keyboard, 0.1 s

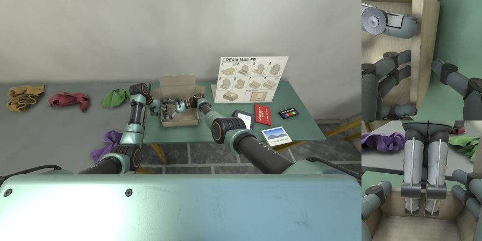R -113 624 431, -96 27 -11, -15 -10 98, 80, tips 0 -49 146, 12 48 146, -12 49 146. L -122 660 432, 35 94 4, -93 35 -10, 23, tips 0 21 145, 12 -19 146, -12 -19 146. Base. Head 0 60. Camera 711, 0 87 50, 100 0 0

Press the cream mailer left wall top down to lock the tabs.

R> x1 L> a1 r11 j1 z11 thumb 0 1 1
